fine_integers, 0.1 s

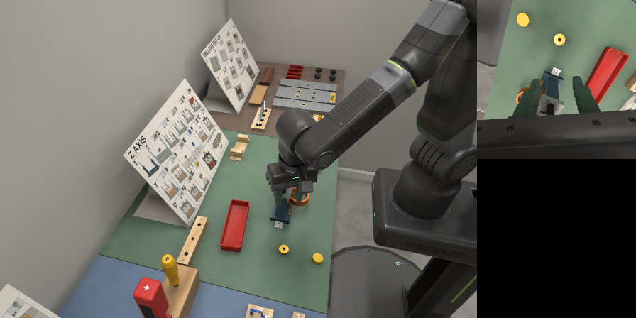R 422 182 183, 1 -2 -100, 87 50 0, 44. Base. Camera 388 728 811, 21 -71 -67, -96 -27 -2
42170,18206,18342,15655,26986,-223,4353,0,0,0

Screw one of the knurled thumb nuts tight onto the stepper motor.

41612,20335,14393,10134,29654,-69,4353,5,9,1
